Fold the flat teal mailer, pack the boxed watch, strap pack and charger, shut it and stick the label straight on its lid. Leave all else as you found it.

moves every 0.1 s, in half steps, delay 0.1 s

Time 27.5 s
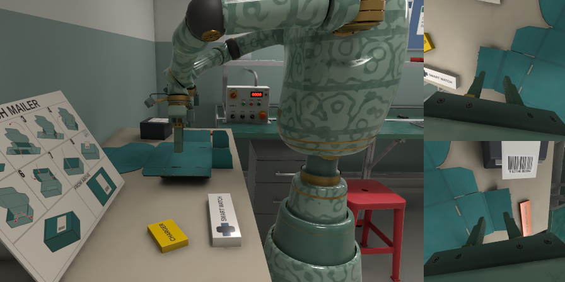C516 R471568558501597524501476597040e519493594 L470568464500597476500524597040e494481417

R427520482471500503500 L427520521528500500500
R443540482471500503500 L445540520531500501500
R465564483471500503500 L467564515529500502500
R486574487475498501500 L485574511524500502500
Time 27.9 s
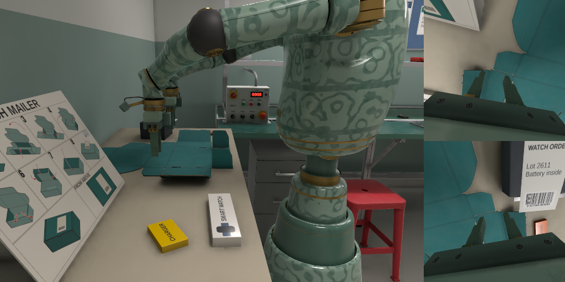C516 R455573554501600503502497600040e515498587 L454572468501600497500503600040e495490417

R499550494485498502500 L497550506515500503500
hold
R502500499 L502502499
hold
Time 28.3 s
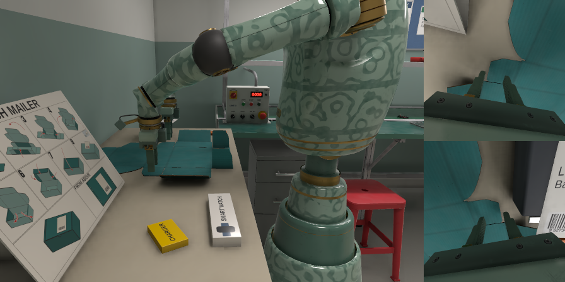C516 R453583552500600491501509600040e516504584 L452583470500600509500491600040e497498416

R500504500 L500504500
R502516499 L501514502
R503526498 L504526502
R503524498 L503526501
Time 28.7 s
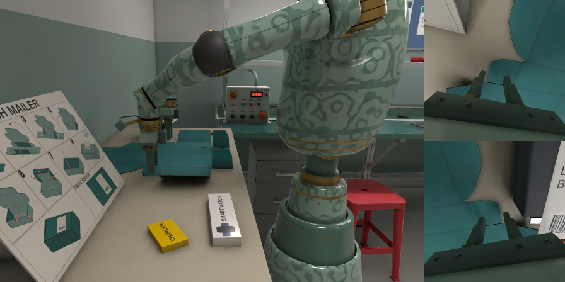C516 R453584552500600491501509600040e516505583 L452584470500600509500491600040e498499417

R502516499 L501516502
R501506495 L501506506
R500504488 L502502511
R502504483 L500502516
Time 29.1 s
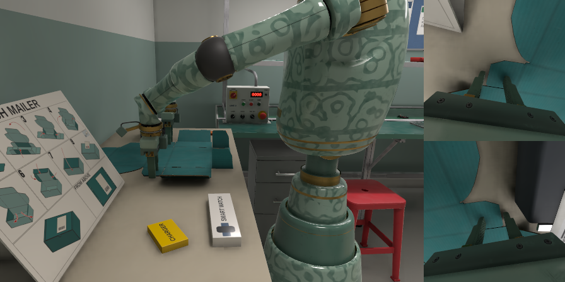C516 R453588552500600492501508600040e516507582 L452588470500600508500492600041e498501419

R501504481 L500502516
R501504486 L500502512
R501502486
R501496486 L501496509
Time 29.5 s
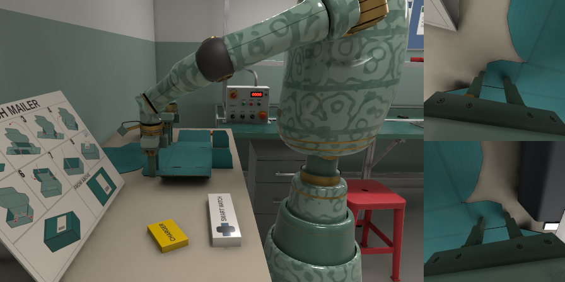C516 R453588551500600493502507600042e516507581 L452588472500600507500493600042e498502421

R501490486 L501488509
R501478486 L502478511
R503474485496500500500 L503472512
R501482486 L503480512
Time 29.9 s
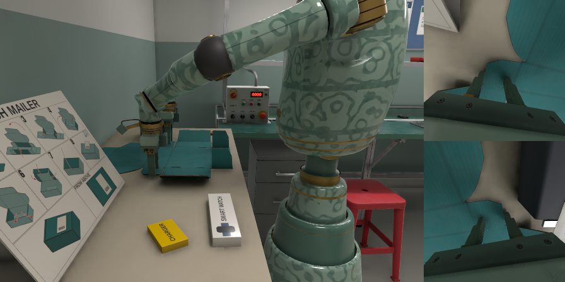C516 R453586550500600493502507600042e516506582 L452586472500600507500493600042e498500420

hold
hold
R500498488
R502494487 L503494512
